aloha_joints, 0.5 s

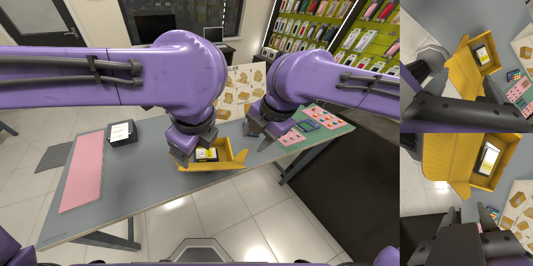R joints 148 51 66 121 -24 -107 -24, 395 -165 228, 17 1 -98, 84 52 15, 52. L joints 149 25 80 113 -17 -103 -9, 335 14 264, 24 2 -97, 81 -56 19, 80. Torso joints 673. Base. Head 0 46. Camera 131 0 531, 70 0 -72, 0 -100 0
[2.597, 0.429, 1.396, 1.968, -0.295, -1.800, -0.161, 0.85, 2.580, 0.890, 1.150, 2.106, -0.413, -1.868, -0.424, 0.55, 0.673, 0.000, 0.000, 0.000, -0.002, 0.801]

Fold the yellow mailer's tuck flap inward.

[2.712, 0.345, 1.325, 1.951, -0.165, -1.700, 0.393, 0.85, 2.719, 0.876, 0.955, 2.052, -0.249, -1.912, 0.395, 0.55, 0.673, 0.000, 0.000, 0.000, -0.002, 0.801]
